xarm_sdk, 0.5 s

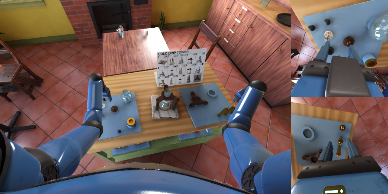R 560 -602 177, 15 -21 -97, -83 -56 0, 45. L 581 324 122, 0 0 -100, -11 -99 0, 63. Base. Head 3 57. Camera 100 3 917, 54 3 -84, 5 -100 0
right.set_servo_cartesian([559.7, -601.5, 176.8, -179.9, -14.8, -56.0])
right.set_gripper_position(407)
left.set_servo_cartesian([581.4, 323.8, 121.7, -179.8, 0.0, -6.6])
left.set_gripper_position(566)
base.move(0.0, 0.0, 0.0)
head.move(2.9, 57.0)

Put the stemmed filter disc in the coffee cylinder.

right.set_servo_cartesian([559.8, -601.7, 176.6, -179.9, -14.8, -56.0])
left.set_servo_cartesian([579.4, 374.2, 103.4, -179.5, -0.1, -6.5])
base.move(0.0, 0.1, 0.0)
head.move(2.8, 57.0)
